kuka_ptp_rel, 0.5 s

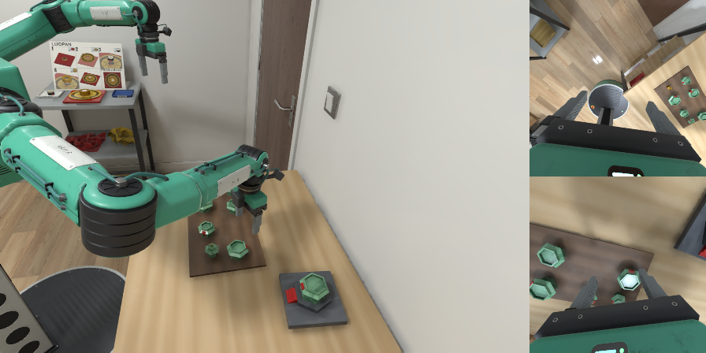R joints 78 92 -90 102 88 -78 25, 437 -613 106, 0 0 -100, -26 -96 0, 77. L joints 110 13 -90 84 -71 96 -108, 578 -28 367, 0 0 -100, 0 -100 0, 110. Torso joints 658. Base. Camera -62 -1004 706, 68 47 -57, 61 -79 7

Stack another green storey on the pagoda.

R: PTP_REL {A1 -1.29, A2 -7.00, A3 1.21, A4 11.46, A5 -4.17, A6 -1.43, A7 18.37}
L: PTP_REL {A1 -0.17, A2 0.02, A3 -0.11, A4 0.17, A5 -0.14, A6 -0.19, A7 0.10}
SET_torso({t1 2.5})
